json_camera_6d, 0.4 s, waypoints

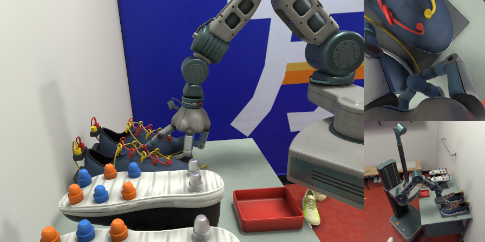R 20 106 842, -5 93 36, 99 9 -9, 83, tips 0 -126 136, 7 0 129, 0 -24 98, -7 0 130. Base. Camera 433, -7 -94 -34
{"arm": {"position": [0.020, 0.106, 0.842], "rotation": [0.114, -0.351, 0.929, 0.992, 0.092, -0.087], "gripper": 0.083, "thumb": [0.000, -0.126, 0.136], "index": [0.007, 0.000, 0.129], "middle": [0.000, -0.024, 0.098], "ring": [-0.007, 0.000, 0.130]}, "base": [0.000, 0.000, 0.000]}

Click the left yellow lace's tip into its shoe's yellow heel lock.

{"arm": {"position": [0.025, 0.097, 0.843], "rotation": [0.114, -0.355, 0.928, 0.990, 0.114, -0.078], "gripper": 0.084, "thumb": [0.000, -0.125, 0.136], "index": [-0.001, 0.000, 0.123], "middle": [0.000, -0.024, 0.098], "ring": [0.000, 0.000, 0.123]}, "base": [0.000, 0.000, -0.001]}
